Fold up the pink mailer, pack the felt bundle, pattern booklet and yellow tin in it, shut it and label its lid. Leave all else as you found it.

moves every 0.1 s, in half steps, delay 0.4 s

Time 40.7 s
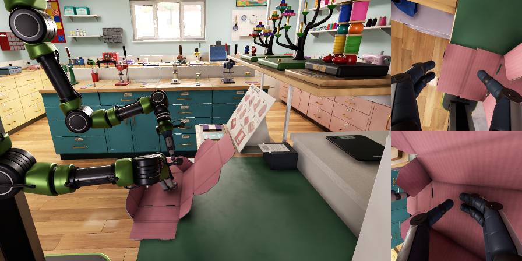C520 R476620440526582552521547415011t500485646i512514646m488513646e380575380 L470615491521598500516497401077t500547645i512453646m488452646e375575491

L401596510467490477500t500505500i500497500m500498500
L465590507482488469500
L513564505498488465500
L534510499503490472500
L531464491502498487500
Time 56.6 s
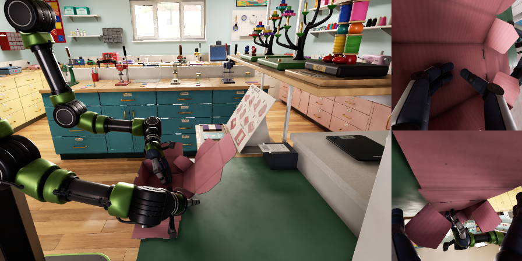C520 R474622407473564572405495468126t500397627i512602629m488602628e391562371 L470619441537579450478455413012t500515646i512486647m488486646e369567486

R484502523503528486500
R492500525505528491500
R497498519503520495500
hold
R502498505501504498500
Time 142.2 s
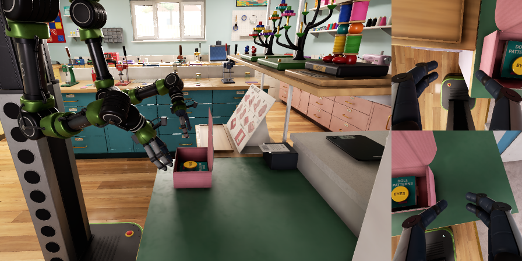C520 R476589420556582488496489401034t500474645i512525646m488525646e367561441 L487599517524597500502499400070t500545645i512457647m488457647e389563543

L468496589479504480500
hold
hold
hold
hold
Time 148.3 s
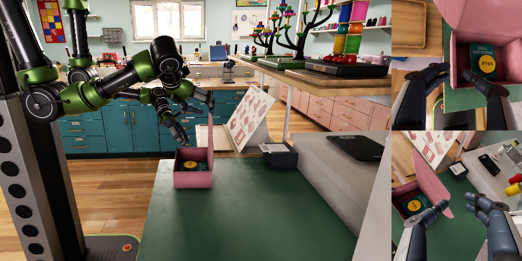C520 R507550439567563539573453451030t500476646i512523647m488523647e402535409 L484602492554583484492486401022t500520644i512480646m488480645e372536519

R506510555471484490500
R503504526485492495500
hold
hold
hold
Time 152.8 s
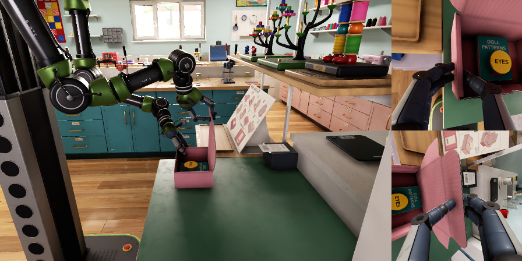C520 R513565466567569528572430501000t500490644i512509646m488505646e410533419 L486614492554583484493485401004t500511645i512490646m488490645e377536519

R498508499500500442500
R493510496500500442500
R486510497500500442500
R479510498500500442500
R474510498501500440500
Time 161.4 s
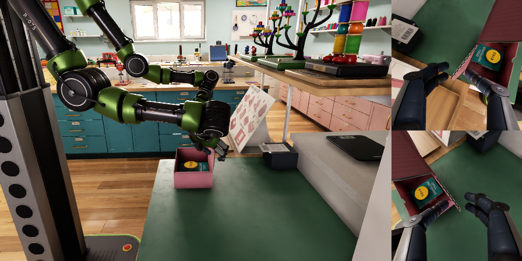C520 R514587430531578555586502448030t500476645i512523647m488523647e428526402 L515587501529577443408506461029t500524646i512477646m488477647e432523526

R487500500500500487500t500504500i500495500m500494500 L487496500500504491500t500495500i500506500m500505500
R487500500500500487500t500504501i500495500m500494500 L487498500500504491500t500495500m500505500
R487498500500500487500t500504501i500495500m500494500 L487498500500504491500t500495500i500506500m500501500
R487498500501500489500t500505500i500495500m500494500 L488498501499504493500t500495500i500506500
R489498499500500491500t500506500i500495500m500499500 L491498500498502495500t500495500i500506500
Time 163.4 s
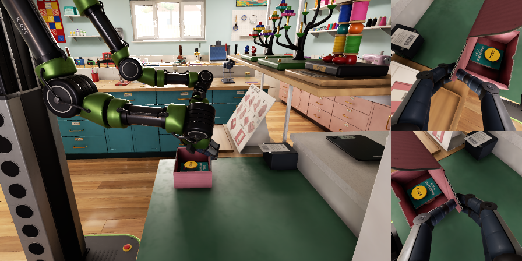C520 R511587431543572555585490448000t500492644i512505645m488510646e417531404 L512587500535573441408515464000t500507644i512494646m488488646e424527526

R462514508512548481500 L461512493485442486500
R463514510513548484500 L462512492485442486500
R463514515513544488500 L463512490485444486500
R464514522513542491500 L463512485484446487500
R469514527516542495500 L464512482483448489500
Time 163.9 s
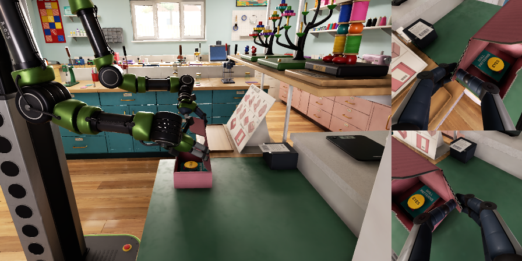C520 R504588431566561544565484425000t500492644i512504645m488510646e395536407 L504588500559564452427518435000t500507644i512495646m488488645e401535522

R472512533516542495500 L466512474484452492500
R477510536518544496500 L469512468483452494500
R480508539519544494500 L473510461481452493500
R484508541521544490500t500517491i500486493m500485493 L477510457481450493500t500483491i500515492m500512496
R484510541520542488500 L481510454479452492500
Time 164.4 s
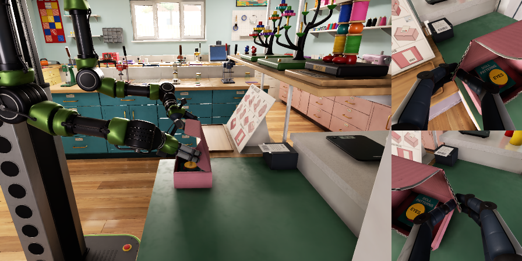C520 R498591434581552527539487409000t500492644i512504645m488510646e377536409 L498590498579555472457516411000t500507644i512495646m488487646e379536518

R484514537516534481500i500484492m500488495 L484512456480456487500i500518491m500509497
R481518528514526478500 L485512459480460481500
R479526519508516475500 L483518467487470478500
R477532511502506474500i500481491m500491497 L480524477496484473500i500521490m500506498
R478534504497496471500 L480530487502496470500
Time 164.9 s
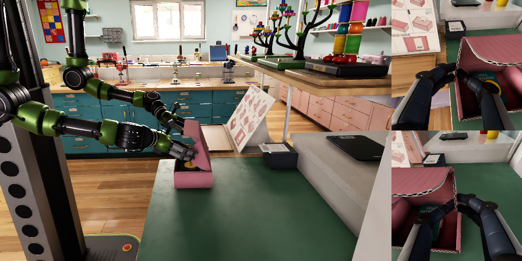C520 R496592441589546508510498401000t500492644i512507645m488506645e368535406 L494591491587548493489506401000t500506644i512492646m488491644e366535521

R478538500492490467500 L479534494507506463500i500520491m500504499
R480540499488484462500 L479536498510512458500
R482542495485482459500i500482492 L481540502516518454500
R485542495481478459500 L484542505524522454500
R488538489479478462500 L486538511526526457500
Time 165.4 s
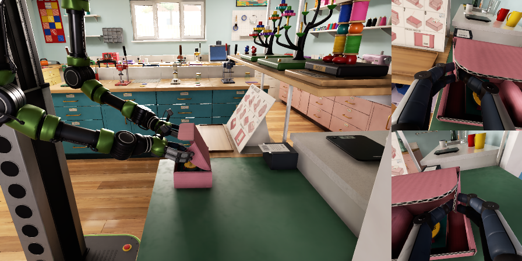C520 R492595444595530500499503400000t500492644i512508646m488505645e369535403 L491595486593535507508497400000t500506644i512490647m488493644e366535525

R492532485476478468500i500481492m500493497 L487534516528526463500
R494524486482482478500i500480491 L491524513523520473500i500523490
Li500525488
hold
hold
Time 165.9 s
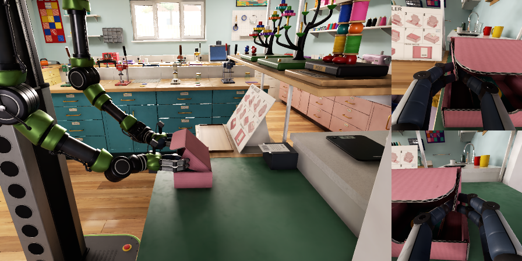C520 R489602443599505509509493401000t500492644i512509645m488505645e377536407 L488602487600507499498507400000t500506644i512489647m488492645e374536522

hold
hold
R498500504t500511495i500488495m500495498
Rt500502499i500498499m500499499
Rt500499500i500501500m500501500
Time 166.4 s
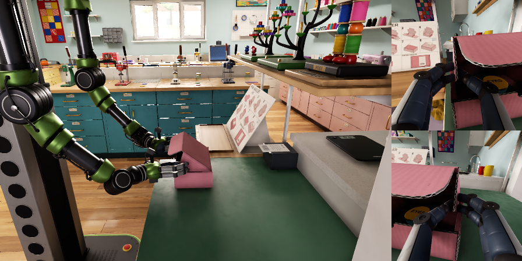C520 R489605441599495516515484402000t500492644i512508645m488505645e383536408 L487605489599496491492516402000t500506644i512490647m488492645e380536519

R496500503t500498500i500502500m500503500
R481500497t500497500i500503500m500504500
R464502491t500493500i500506500m500508500
R447502484t500485500i500516500m500517500
R443500480499498502500t500485500i500518500m500518500
R447492467500490513500i500511501m500513501
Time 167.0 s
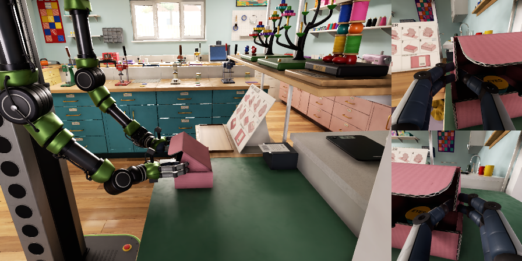C520 R488605441599496516516484403002t500490645i512511646m488507646e383536408 L487604489599496491491516402000t500506644i512490646m488492645e380536519

R455482452501480530500i500504501m500506501
R459474443500472545500 Li500525487m500504499
R460468442497466559500
R462464447497462568500i500499500
R466460456496460574500
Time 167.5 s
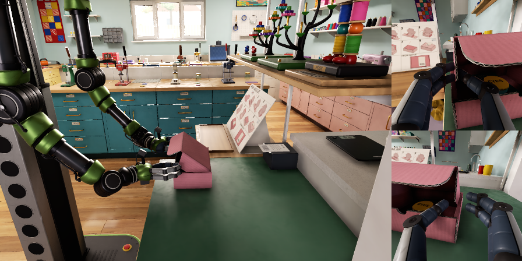C520 R480605438598497518517484403034t500475645i512527646m488525646e375536408 L487605489599496490491516402000t500506644i512490646m488492645e380536519

R472454470490460569500
R478450486473460549500
R482442509455458527500
R487434534441456506500
R492426561436456494500
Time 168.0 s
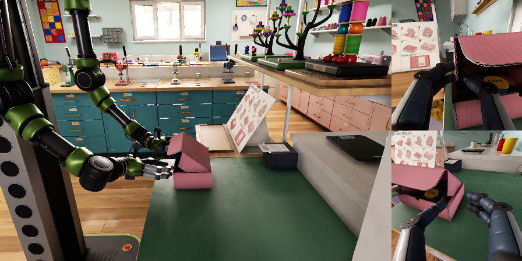C520 R473599429586532539543495410037t500473645i512527647m488526647e365534416 L487604489599496490491516402000t500506644i512490646m488492645e380536519

R496418583432454488500
R504424598431456485500
R517442603429460484500
R531466603428464483500
R539482600426468483500
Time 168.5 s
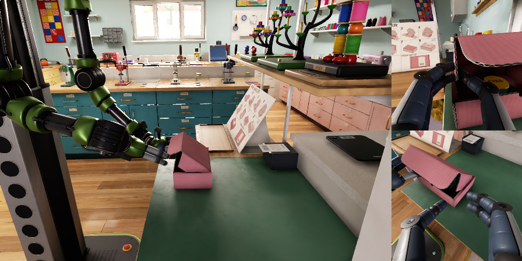C520 R469589431565561546567482428037t500473645i512527647m488526647e363533415 L487604489599496490491516402000t500506644i512490646m488492645e380536519

R540490601426470483500
R538492598430472483500 Lm500502499
R531494585438474484500
R520494562456482489500
R510496537472488493500
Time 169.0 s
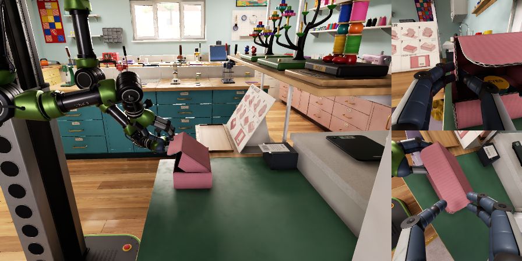C520 R472579450561574529579449466037t500473645i512527647m488526647e369535404 L487604489599496490491516402000t500506644i512490646m488492645e380536519

R504498518
hold
hold
hold
hold
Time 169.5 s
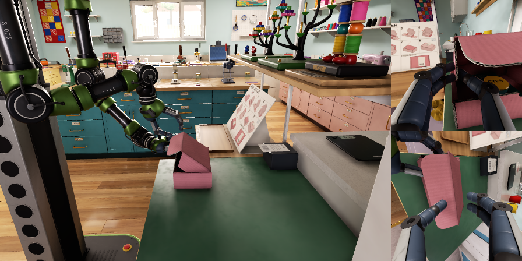C520 R478578464565575510576435500037t500473645i512527647m488526647e386536409 L487605489599496490491516402000t500506644i512491646m488492645e380536519

hold
hold
R499500497
hold
hold
R498500499 Li500526486m500502500
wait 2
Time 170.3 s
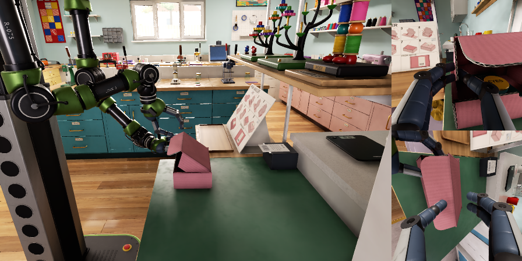C520 R479578465565575509575434503037t500473645i512527647m488526647e387536410 L487605489599496490491516402000t500506644i512491646m488492645e380536519

R502514496500502500500 Lt500490495i500516493m500501500
R505530494500504500500 Lt500498499i500503499m500500499
R510544494 L499500497500502500500t500501500i500499500m500499500
R510546494500504500500 L497500496500504500500t500502500i500497500m500497500
R506534496 L484500501t500503500i500497500m500496500
R504520497 L465500507t500508500i500494500m500493500
Rt500499501 L448500514t500511501i500491500m500491501
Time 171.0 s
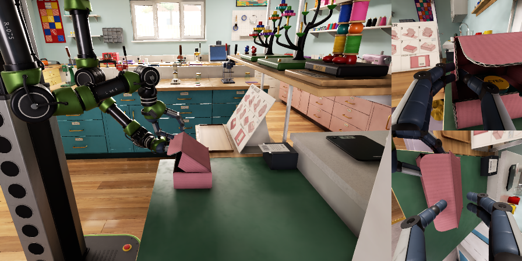C520 R480581465565575509575434502037t500473645i512527647m488526647e387536410 L487605489599496490491516402000t500508645i512490646m488492645e380536519

L443498516499502502500t500510501i500494500
Rt500498501 L459486524493508519500
L482472531486516536500i500499500
R498500499 L500460540481520551500
Rt500498501 L507456544481522560500t500501500m500499500
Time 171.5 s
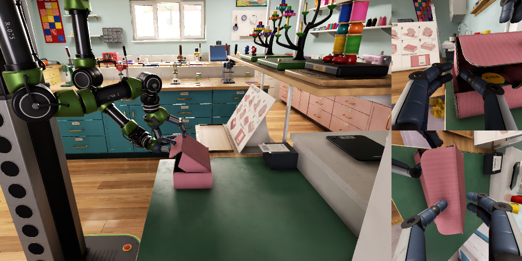C520 R481586464565575508575434501036t500474645i512527647m488526647e387536410 L482605490599496488489516402016t500516645i512482647m488484646e377536520

L508458547481522564500
L508458547480522566500
Rt500498500 L508460547480522566500
L517456542479520568500
L549440523484514571500
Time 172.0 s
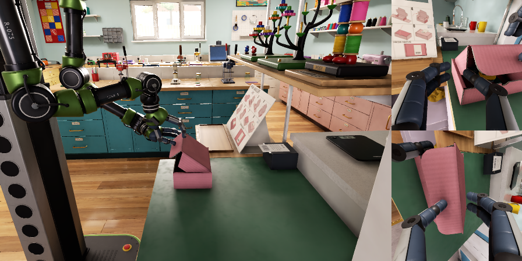C520 R481586464565575508575434501037t500473646i512527647m488526647e387536410 L479599496595519476476502403023t500521646i512480647m488481646e364534517

L586422494492506572500
L613430459500500565500
L619454428503496555500
L614480399504494545500
L607498377504494536500
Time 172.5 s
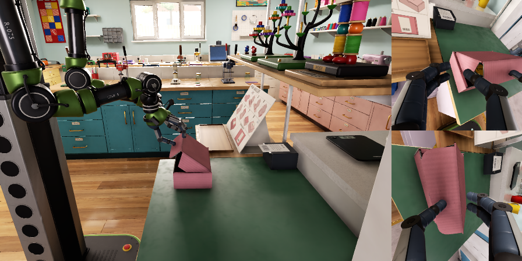C520 R481586464565575508575434501038t500472646i512527647m488526647e387536410 L483591503574554460468476408024t500521646i512480647m488480646e369535514

L598518359503496529500
Rt500501500 L590540350504496522500
L577564353503496520500
L563584366504496518500
L540596404503498515500
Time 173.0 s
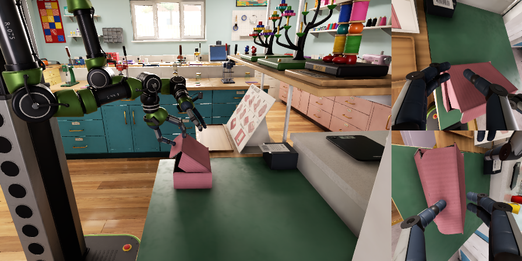C520 R481586464565575508576434501038t500471646i512527647m488526647e387536410 L506585488552577463480469407024t500521646i512480647m488480646e392536520

L517598444
L494580477
L479556492
L479530498
hold
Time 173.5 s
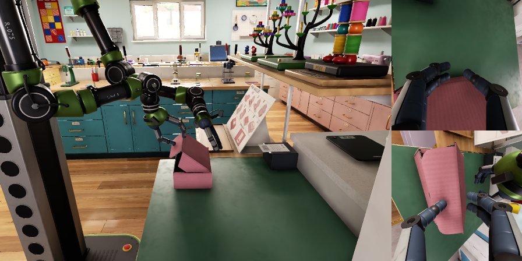C520 R481586464565575508576434501037t500472646i512527647m488526647e387536410 L520598462542584466486469406024t500521646i512480647m488480646e416530513

hold
hold
hold
hold
hold
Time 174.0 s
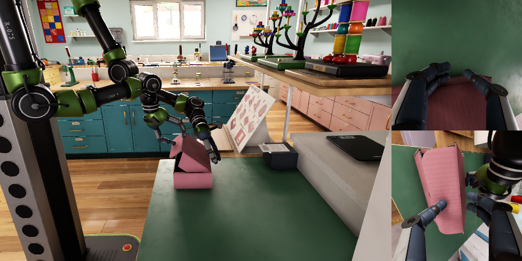C520 R481586464565575508575434501037t500473646i512527647m488526647e387536410 L517608460541585466486469406024t500521646i512480647m488480646e421528511

hold
R500508500t500499500
R502518501
R504526500
R506530501
R509530500
R512528499
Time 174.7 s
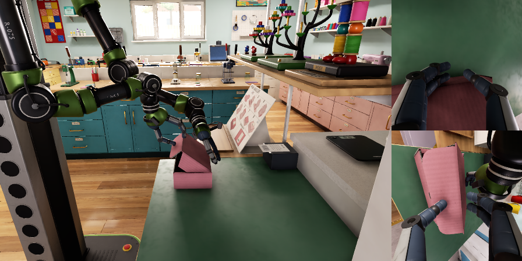C520 R481587464565575508576434501036t500473645i512527647m488526647e387536410 L517608461541585466486469406024t500521646i512480647m488480646e421528511

R513528500
R514528498
R513528500
R512528499
R506528501 Lm500500501
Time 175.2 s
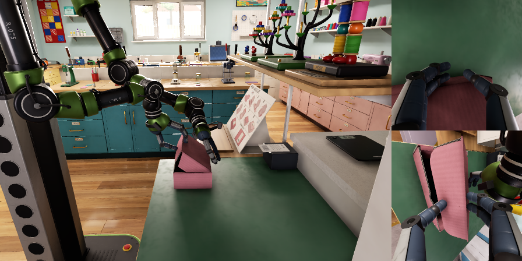C520 R483592464565575508576434501037t500472645i512527647m488527647e388536411 L517608461541585466486469406024t500521646i512480647m488480646e421528511

R498530499
R491528500
R487528500
Rt500500501
R493512501
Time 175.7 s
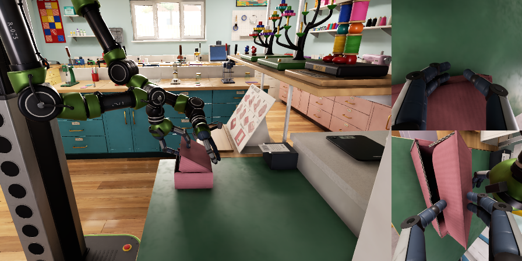C520 R485598464565575508576435501038t500472645i512527647m488527647e390536412 L517608461541585466486469406024t500521646i512480647m488480647e421528511

R496504500 Lm500501499
Rt500502500
Rm500498500
Rt500503499
R497502501499500502500t500498499i500503500m500502500 L499492502t500504500i500496500m500496500
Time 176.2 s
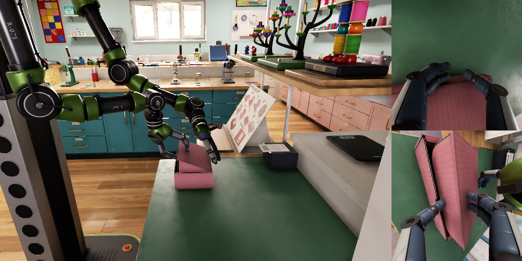C520 R483602464565575508575434501040t500470646i512527647m488528647e389536411 L517608461541585466486469406024t500521646i512480647m488479647e421528511

R487506500499500511500t500488499i500513500m500512500 L510456512t500506500i500494500m500493500
R478510500496502521500t500482499i500519499m500518499 L522416523503502499500m500492500
R476506499496502529500t500482499i500515499m500519499 L538394531522514489500m500495500
R482500500495502531500t500492500i500507500m500510500 L548398533543526477500m500499500
R487508500496502525500t500500501i500501500m500501500 L557408533560538466500
R491522500t500503500 L560414533569544461500
